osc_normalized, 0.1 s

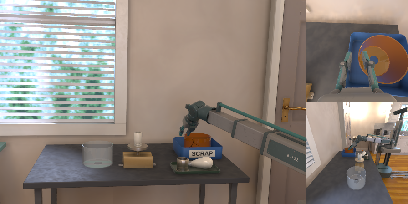R 429 -789 125, 8 -71 -70, -99 -11 -1, 30. Base. Camera 873 1011 561, -14 -98 -15, -99 14 3

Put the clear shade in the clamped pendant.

[0.139, 0.021, 0.038, 0.000, -0.001, 0.029, 0.37, 0.000, 0.000, 0.000]
